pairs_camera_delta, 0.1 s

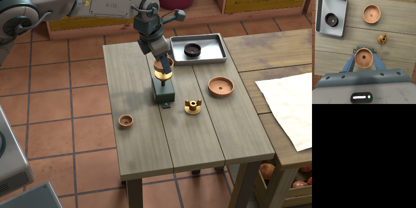R 21 -121 1208, 25 57 78, 38 68 -62, 54. Camera 934, 1 -68 -73

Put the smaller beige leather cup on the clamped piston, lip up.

position x=+0 y=+2 z=+2 rotation rx=-0.1 ry=+0.1 rz=-0.1 grip=-1
